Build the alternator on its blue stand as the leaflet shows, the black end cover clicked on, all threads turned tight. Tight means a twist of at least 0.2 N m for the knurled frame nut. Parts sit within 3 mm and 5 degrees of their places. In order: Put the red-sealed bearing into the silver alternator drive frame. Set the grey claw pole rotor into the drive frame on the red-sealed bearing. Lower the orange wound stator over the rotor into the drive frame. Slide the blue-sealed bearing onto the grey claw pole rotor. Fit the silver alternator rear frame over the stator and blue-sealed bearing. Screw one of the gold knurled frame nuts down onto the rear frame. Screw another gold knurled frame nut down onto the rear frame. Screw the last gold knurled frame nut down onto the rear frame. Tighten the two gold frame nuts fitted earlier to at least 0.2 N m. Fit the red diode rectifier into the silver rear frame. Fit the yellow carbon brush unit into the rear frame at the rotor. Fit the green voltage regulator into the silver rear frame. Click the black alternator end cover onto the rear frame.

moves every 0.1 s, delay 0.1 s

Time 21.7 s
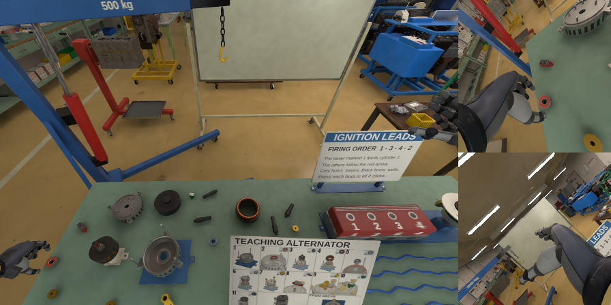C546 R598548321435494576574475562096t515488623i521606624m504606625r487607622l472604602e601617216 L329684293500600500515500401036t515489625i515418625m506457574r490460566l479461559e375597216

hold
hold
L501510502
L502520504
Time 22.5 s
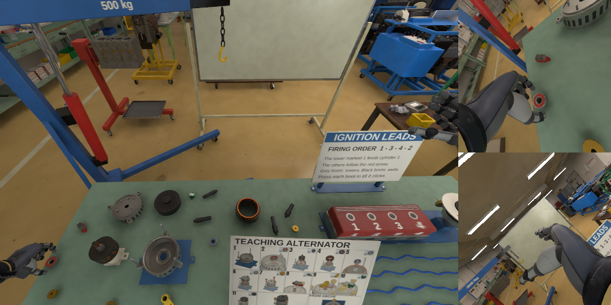C546 R598548321435494576574475562096t515488623i521606624m504606625r487607622l472604602e601617216 L329692294500600499516499401036t515489625i515418625m506457574r490460566l479461559e378603222

L500504500
L500501500
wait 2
Lt500497500i500504501
Lt500496500i500505501
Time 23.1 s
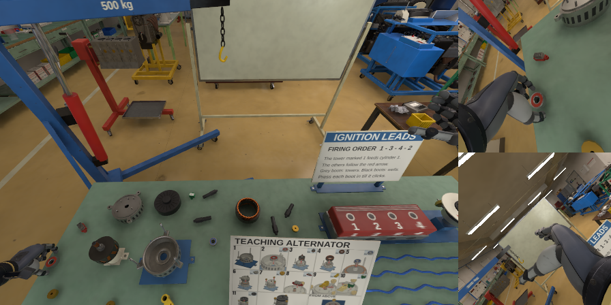C546 R598548321435494576574475562096t515488623i521606624m504606625r487607622l472604602e601617216 L329694294500600499516499401036t515489625i515418625m506457574r490460566l479461559e380605224

Lt500496500i501505500
Lt500496500i501506500
Lt500496500i500506500
Lt500496500i500505500
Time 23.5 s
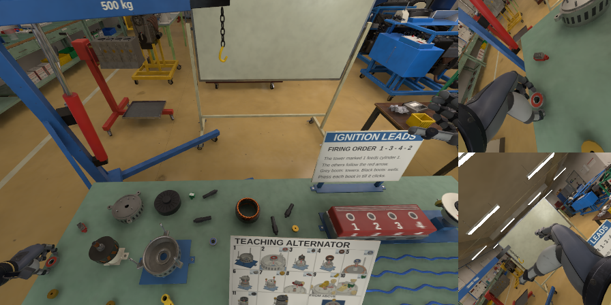C546 R598548321435494576574475562096t515488623i521606624m504606625r487607622l472604602e601617216 L329694294500600499516499401029t515484625i515424626m506457574r490460566l479461559e379605224

Lt500496500i500506500
Lt500495500i500507500
Lt500499500i500502500
Lt500494499i500506498m500499499r500500499l500500499
